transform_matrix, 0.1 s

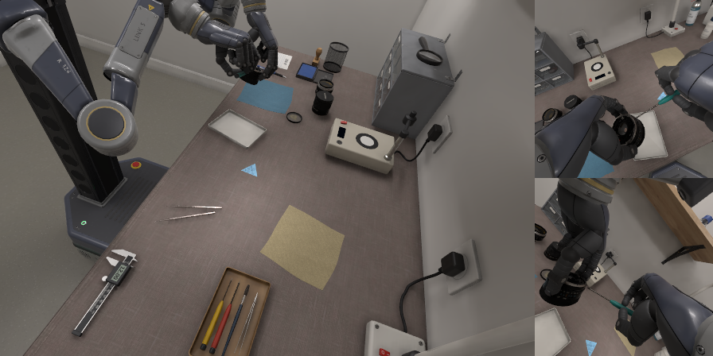R 494 5 223, 47 -8 -88, 86 26 43, 0, tips 17 36 107, 19 54 108, 7 46 63, -10 43 56, -22 42 51. L 475 108 187, -23 -35 -91, -97 1 24, 55, tips 15 -14 125, 25 -83 125, 7 -84 125, -10 -43 55, -22 -42 51. Camera 685 -605 596, -8 65 -75, 94 30 16
right matrix: -0.192 0.863 0.468 0.494 0.963 0.258 -0.081 0.005 -0.191 0.435 -0.880 0.223; gripper: 0.000; thumb: 0.017 0.036 0.107; index: 0.019 0.054 0.108; middle: 0.007 0.046 0.063; ring: -0.010 0.043 0.056; little: -0.022 0.042 0.051
left matrix: 0.079 -0.970 -0.230 0.475 -0.936 0.007 -0.351 0.108 0.342 0.243 -0.908 0.187; gripper: 0.055; thumb: 0.015 -0.014 0.125; index: 0.025 -0.083 0.125; middle: 0.007 -0.084 0.125; ring: -0.010 -0.043 0.055; little: -0.022 -0.042 0.051

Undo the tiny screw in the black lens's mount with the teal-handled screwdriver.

right matrix: -0.191 0.862 0.470 0.495 0.963 0.258 -0.081 0.006 -0.191 0.437 -0.879 0.223; gripper: 0.001; thumb: 0.019 0.045 0.102; index: 0.021 0.044 0.101
left matrix: 0.079 -0.970 -0.230 0.475 -0.936 0.007 -0.351 0.108 0.342 0.243 -0.907 0.187; gripper: 0.040; thumb: 0.019 -0.055 0.112; index: 0.022 -0.061 0.121; middle: 0.006 -0.062 0.119; ring: -0.010 -0.044 0.055; little: -0.021 -0.042 0.051
